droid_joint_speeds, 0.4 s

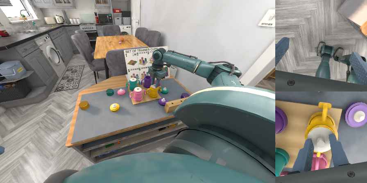R joints 58 76 -55 93 82 -94 105, 429 -470 122, 0 0 -100, -100 2 0, 29. L joints 109 61 -103 111 -80 91 -125, 419 279 199, -1 1 -100, 11 -99 -1, 110. Torso joints 296. Base. Head -38 41. Camera 95 -52 512, 59 -47 -66, -62 -78 0

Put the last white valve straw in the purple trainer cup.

[0.09, 0.15, 0.10, 0.08, 0.11, -0.18, -0.05, 0.73, 0.00, 0.00, 0.00, 0.01, 0.00, 0.00, 0.00, 0.00, 0.000, 0.000, 0.000, 0.000, 0.00, 0.00]
